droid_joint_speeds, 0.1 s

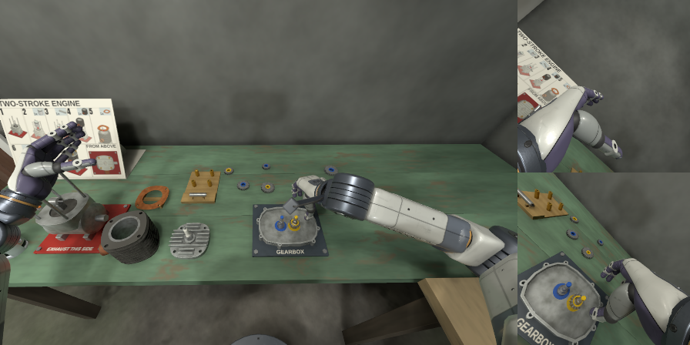R joints 50 47 -59 135 33 -89 60, 462 -131 97, 9 -1 -100, 97 21 9, 64, tips 15 7 125, 24 87 125, 6 86 125, -10 41 64, -22 40 57. L joints -13 35 37 120 103 -28 30, 486 399 299, 61 -78 11, -73 -61 -31, 96, tips 15 12 123, 21 -106 124, 4 -106 125, -13 -107 122, -28 -104 102. Torso joints 599. Base. Camera 132 0 554, 71 -1 -70, -1 -100 0

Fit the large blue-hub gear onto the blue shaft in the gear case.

[-0.29, 0.34, -0.03, -0.14, -0.82, 0.75, -0.08, 0.32, 0.000, 0.000, 0.000, 0.000, 0.000, 0.000, 0.000, 0.000, 0.000, 0.000, 0.000, 0.000, 0.000, 0.000, 0.000, 0.01, -0.01, 0.00, -0.02, 0.02, -0.02, -0.03, 0.00, 0.000, 0.000, 0.000, 0.000, 0.000, 0.000, 0.000, 0.000, 0.000, 0.000, 0.000, 0.000, 0.000, 0.000, 0.000, 0.000, 0.000, 0.000, 0.00]
